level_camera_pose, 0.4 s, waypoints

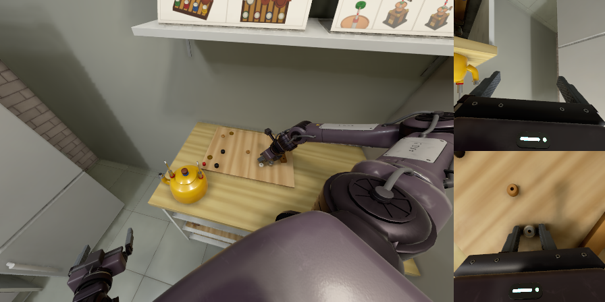R 191 620 511, -28 90 34, 77 0 64, 35. L -382 560 110, -43 47 77, -89 -9 -44, 110. Base. Head -35 48. Camera 646, 0 74 67, 100 0 0
R548655378472590534577500564035 L405640278457547577411491456110 B500500500 E500500

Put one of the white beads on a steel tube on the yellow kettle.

R548655378472590534577500564000 E501500
